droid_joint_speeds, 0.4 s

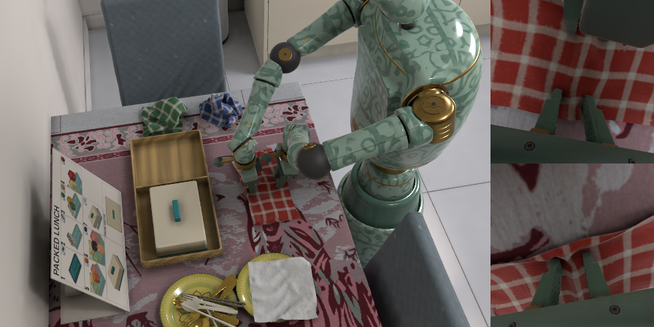R joints 79 -11 -124 41 -92 72 30, 484 25 15, -12 0 -99, 2 -100 0, 29. L joints 84 6 -127 97 73 -69 130, 391 24 16, 23 0 -97, 2 -100 0, 29. Torso joints 348. Base. Camera 697 1174 1629, -10 -61 -79, -98 19 -1

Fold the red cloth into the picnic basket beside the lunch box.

[-0.01, -0.01, 0.00, -0.02, 0.00, -0.01, 0.00, 0.80, 0.00, 0.00, 0.00, 0.00, -0.01, 0.00, 0.00, 0.79, 0.000, 0.000, 0.000, 0.000]
